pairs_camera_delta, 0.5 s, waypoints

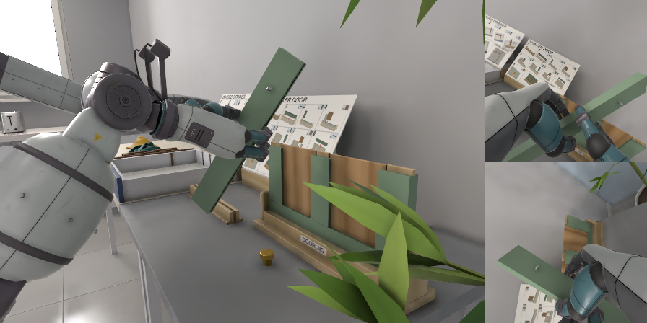R 12 -72 634, 45 -20 87, 75 61 -25, 48, tips 22 23 153, 29 91 154, 6 92 154. L -20 -45 667, 75 61 -27, -47 19 -86, 42, tips 21 -27 153, 30 -89 155, 6 -89 155. Base. Camera 342, -4 -98 -21

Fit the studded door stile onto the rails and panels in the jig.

R: position x=+0 y=-1 z=+0 rotation rx=+0.1 ry=+0.0 rz=+0.0 grip=-14 thumb thumb_x=+3 thumb_y=+28 thumb_z=-6 index index_x=+1 index_y=-17 index_z=-4 middle middle_x=+0 middle_y=-10 middle_z=-3 | L: position x=-1 y=+0 z=+0 rotation rx=-0.1 ry=-0.1 rz=-0.2 grip=-15 thumb thumb_x=+0 thumb_y=-8 thumb_z=+0 index index_x=+0 index_y=+10 index_z=+0 middle middle_x=+0 middle_y=+8 middle_z=+0 | base forward=+0 left=+1 turn_left=+0.0
